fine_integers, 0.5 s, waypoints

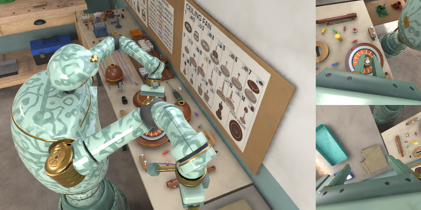R 399 -415 435, 0 0 -100, 0 100 0, 110. L 371 171 182, -15 -53 -83, -96 28 0, 21. Base. Camera 287 -738 1103, 9 71 -70, 99 -13 -1
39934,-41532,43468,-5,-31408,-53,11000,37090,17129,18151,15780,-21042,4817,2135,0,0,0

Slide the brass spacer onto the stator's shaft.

39946,-41531,43463,-6,-31407,-48,11000,36993,17129,11757,15781,-21041,4818,37,1,7,1
